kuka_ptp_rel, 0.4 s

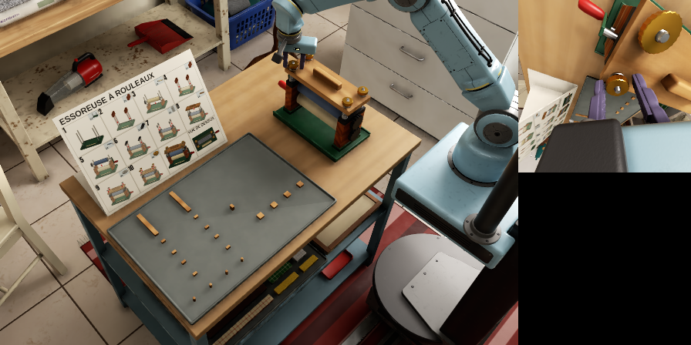R joints -18 42 -1 82 -17 67 52, 622 180 205, 0 0 -100, -80 -60 0, 36. Torso joints 553. Base. Camera -169 1056 1168, 45 -43 -78, -69 -72 0

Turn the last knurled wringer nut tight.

PTP_REL {A1 5.85, A2 -0.83, A3 11.18, A4 2.43, A5 -8.85, A6 -0.54, A7 -39.72}
